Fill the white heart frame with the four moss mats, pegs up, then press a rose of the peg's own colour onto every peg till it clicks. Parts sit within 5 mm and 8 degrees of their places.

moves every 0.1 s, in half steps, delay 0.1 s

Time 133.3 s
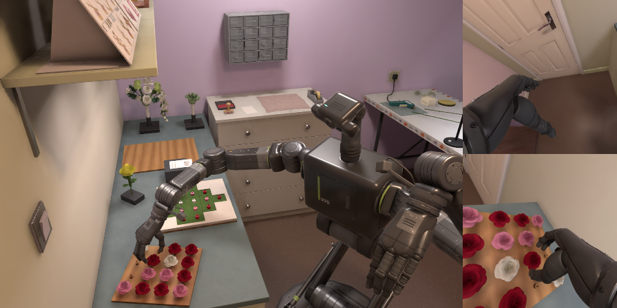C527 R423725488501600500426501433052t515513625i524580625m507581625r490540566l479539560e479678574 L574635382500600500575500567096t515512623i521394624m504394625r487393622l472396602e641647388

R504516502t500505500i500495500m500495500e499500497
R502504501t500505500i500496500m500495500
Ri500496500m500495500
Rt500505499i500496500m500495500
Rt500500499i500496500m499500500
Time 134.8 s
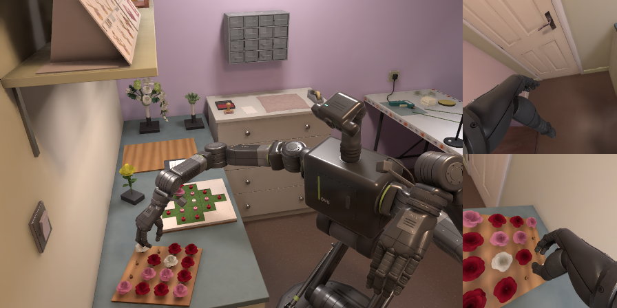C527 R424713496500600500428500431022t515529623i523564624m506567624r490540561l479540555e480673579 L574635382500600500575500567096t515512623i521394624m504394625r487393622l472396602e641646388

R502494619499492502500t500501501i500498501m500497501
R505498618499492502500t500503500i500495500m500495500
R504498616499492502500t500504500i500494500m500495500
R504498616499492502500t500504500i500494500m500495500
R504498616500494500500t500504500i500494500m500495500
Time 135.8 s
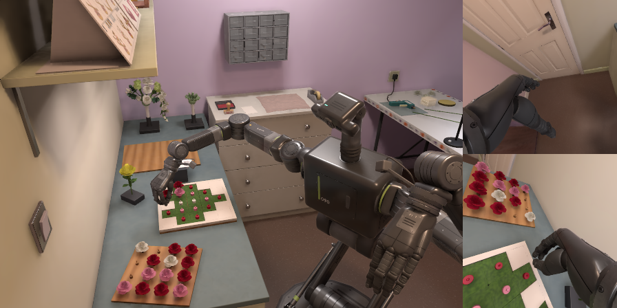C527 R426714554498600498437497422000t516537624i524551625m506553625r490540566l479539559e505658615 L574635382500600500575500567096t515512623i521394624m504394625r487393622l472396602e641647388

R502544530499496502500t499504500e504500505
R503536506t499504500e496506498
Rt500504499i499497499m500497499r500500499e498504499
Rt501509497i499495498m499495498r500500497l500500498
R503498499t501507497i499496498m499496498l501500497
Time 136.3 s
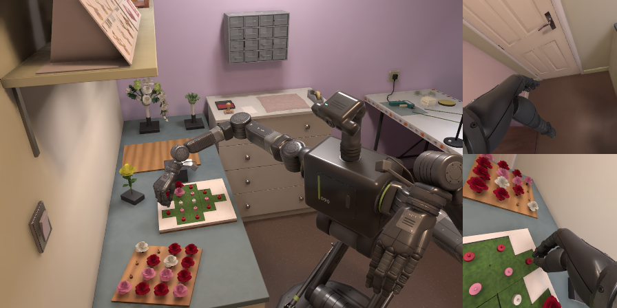C527 R426721561497600498439496421000t515541625i523550626m507550625r490540566l479539559e507658617 L574635382500600500575500567096t515512623i521394624m504394625r487393622l472396602e642646388

Rt500503499i500498499m500499499r500500497
Rm500499499r500500497l501500498
R501488498t500500499i500501500m500501500r500500498
R502470496t500489501i502512502m501513501r500500501l500500501
R502454476500502500500t500477501i501523502m501524502r500500502l500500503
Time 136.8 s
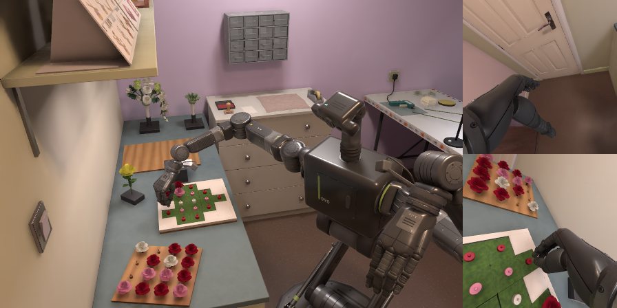C527 R426720561497600498439496421000t515541624i524551625m506551625r490540562l479539556e507658617 L574635383500600500575500567096t515512623i521394624m504394625r487393622l472396602e641646388

R501450444501504498500t500474500i500526500m500525500r500500502
R498462410501504498500m499518499r500500502
R498480390501506498500i499510498r500500502l500500501
R498494381501506498500i499504499l500500501
R500498377501506498500
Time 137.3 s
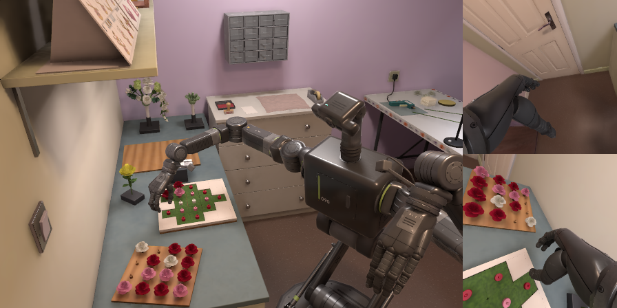C527 R425712542498600498436498423051t515514624i524579625m506580625r490540565l479539559e502660613 L574635382500600500575500567096t515512623i521394624m504394625r487393622l472396602e641646388

R499496379500506500500
R499496379500506500500
R500496382500506500500
R500498382501506498500
R499500384503506499500
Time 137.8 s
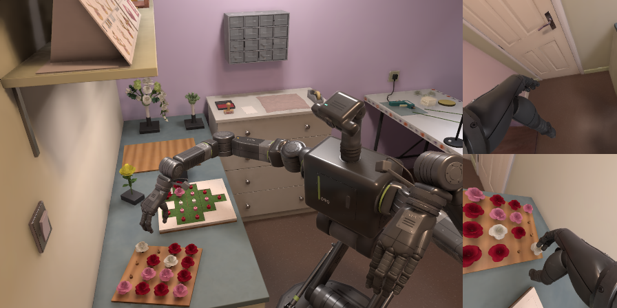C527 R424712512499600499432499426052t515513624i524580625m506580625r490540566l479539560e488669596 L574635382500600500575500567096t515512623i521394624m504394625r487393622l472396602e641646388

R500508385502506501500
R502520403500506500500
R502536442
R500536475
R500522496
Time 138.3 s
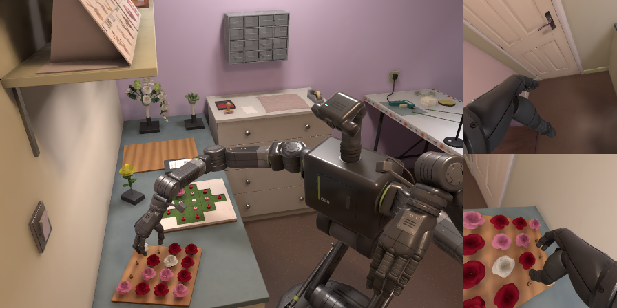C527 R423718489501600500429501429052t515513624i524580625m506580625r490540566l479539560e479675575 L574635382500600500575499567096t515512623i521394624m504394625r487393622l472396602e642646388

hold
hold
hold
R499512497502500501500
R497526496503500499500
R500534496
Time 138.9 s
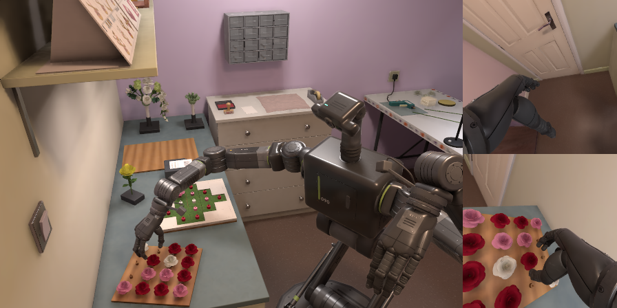C527 R423720489500600500429500429052t515513624i524580625m506580625r490540566l479539560e479677574 L574635382500600500575500567096t515512623i521394624m504394625r487393622l472396602e642646388

R501534498t500504500i500497500m500497500
R502528501t500506500i500495500m500495500
R501520503m500495500
Rt500504500i500495500m500495500
R502502501t500503500i500495500m500495500
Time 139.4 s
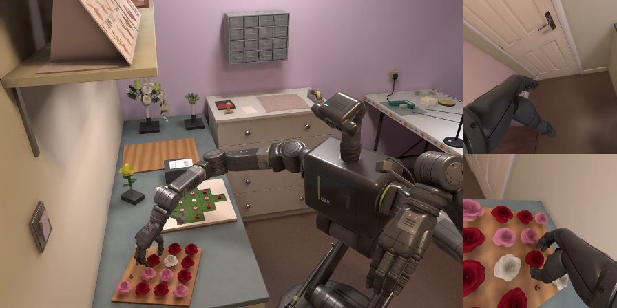C527 R423728488501600501429501429043t515518624i524576625m506576625r490540566l479539560e479680573 L574635382500600500575500567096t515512623i521394624m504394625r487393622l472396602e642646388

Rt500499500m500495500
Ri500496500m501500500
Rt500499500i500495500
hold
Rt500504500i500500499m500497499
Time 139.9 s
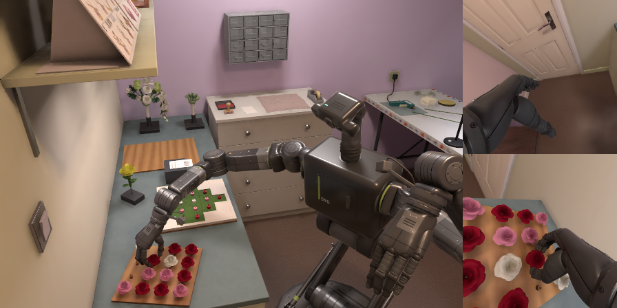C527 R423729488501600501429501429040t515517624i524570625m507573625r490540566l479539560e479680573 L574635382500600500575500567096t515512623i521394624m504394625r487393622l472396602e642646388

Rt501509499i500499499m499495499r500501498l500500498
Rt501507499r500500497l501500497
R502492501t501507499i499497500r500500497
R502482501t500507499m500496499r500500497l501501497
R502474501t500508499i499496499m500495498r500500497
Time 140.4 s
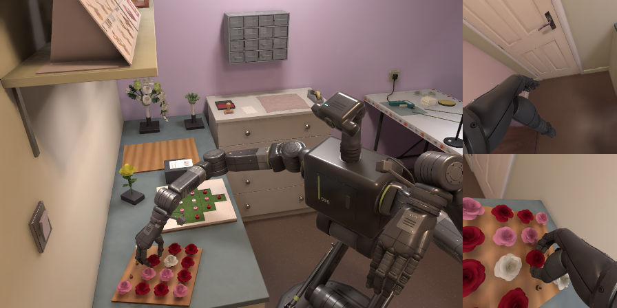C527 R423728488501600501429501429037t515519624i524570625m506572625r490540563l479539557e479680573 L574635382500600500575500567096t515512623i521394624m504394625r487393622l472396602e642646388

R502470501t500504500m500497500r500500497l500500498
R502476501t500503500i500497500m500497500r500501498l500500498
R502486501t500503500i500498500m500497500r500501498l500500498
Rt500501501i501499501m500498501r500500506l500499505
Rt500502501i501498501m501497501l500499506
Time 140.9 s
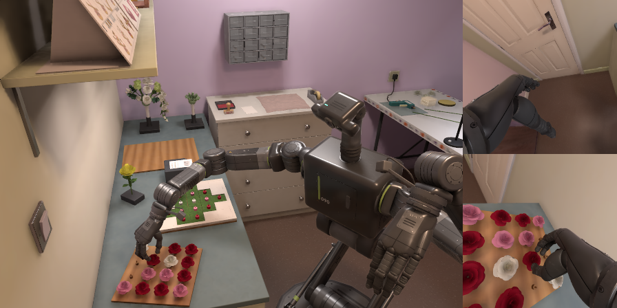C527 R423723488501600501429501429024t515527623i523565624m506566624r490541559l479540553e479678573 L574635382500600500575500567096t515512623i521394624m504394625r487393622l472396602e642646388

Rt500502501m501497501
Rt500504500i500496500m500495500
Rt500505500i500495500m500495500
Rt499505500i500495500m500495500
Rt500504500i500495500m500495500
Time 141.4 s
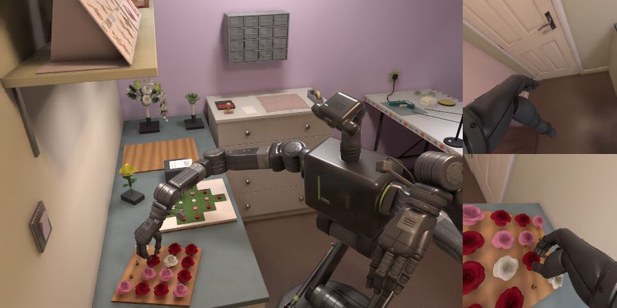C527 R423723488501600501429501429015t515531624i524561625m506560625r490540566l479539559e479678573 L574635382500600500575500567096t515512623i521394624m504394625r487393622l472396602e642646388

Rt500505500i500495500m500495500
Rt500505500i500495500m500494500
Rt500505500i500494500m500495500
Rt500505500
Rt500501500i500501500m500504500
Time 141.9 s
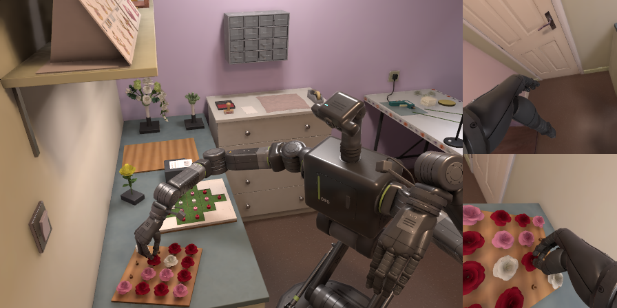C527 R423723488501600501429501429000t515538625i524554626m507552626r490540566l479539559e479678573 L574635382500600500575500567096t515512623i521394624m504394625r487393622l472396602e642646388

R502486501t500493500i500509500m500511499
R502470501t499484499i500515500m500517499
R503454504t500481499i500516500m500517500
R503454506499500502500t500482500i500518500m500517501
R503480506t500487500i500515499m500513500
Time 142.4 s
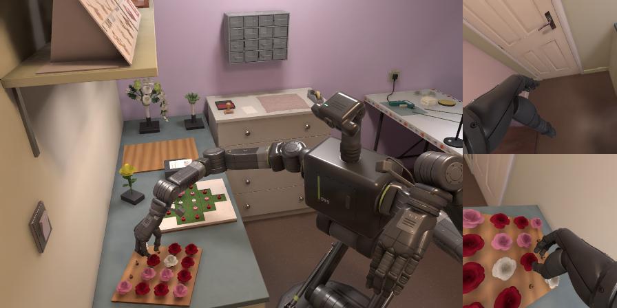C527 R423719489501600501429501429025t515526624i524565626m507568625r490540566l479539559e479677573 L574635382500600500575499567096t515512623i521394624m504394625r487393622l472396602e642646388

R503516504499500502500i500510500
R502528501
R502516501
hold
hold
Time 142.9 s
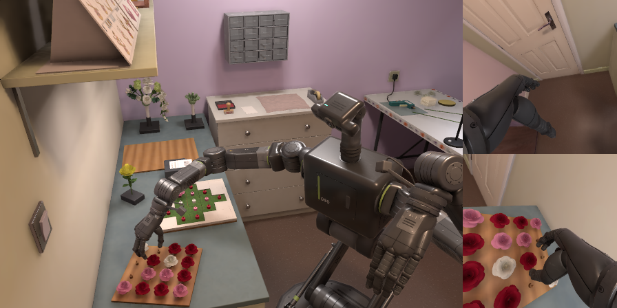C527 R423719489500600500429500429052t515513624i524581626m507581625r490540566l479539559e479677575 L574635382500600500575500567096t515512623i521394624m504394625r487393622l472396602e642646388

hold
R500510500
R499526497501500498500
R499536497
R501532498499500497500t500504500i500497499m500498500
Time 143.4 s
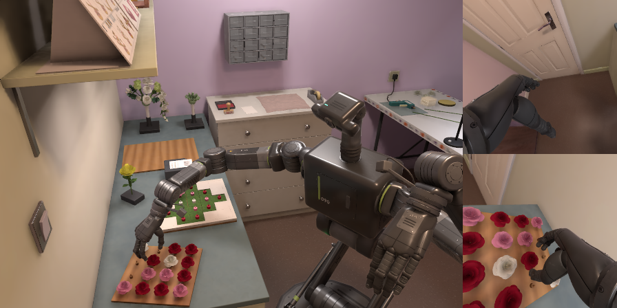C527 R423721489500600500429500429052t515513624i524581626m507581625r490540566l479539559e479678574 L574635382500600500575500567096t515512623i521394624m504394625r487393622l472396602e642646388

R502526501t500506500i500495499m500495500
R502520501i500495500
Rt500504500i500495500m500495500
R502502501t500503500i500496500m500496500
Rt500503500i500495500m500496500
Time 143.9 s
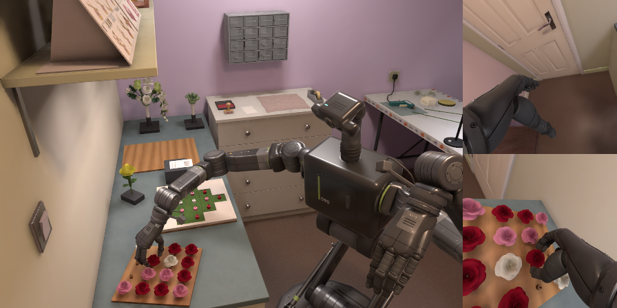C527 R423729489502600500429501429041t515519624i524575625m507575625r490540566l479539559e479680574 L574635382500600500575500567096t515512623i521394624m504394625r487393622l472396602e642646388

Rt500499500i500496500m499500500
Ri500499500m500501500
R502498501t501505500i499500500m500498500
Rt501509499i499499500m500496499r500500498l500501498
Rt500506499m500497499r500500497l501500497
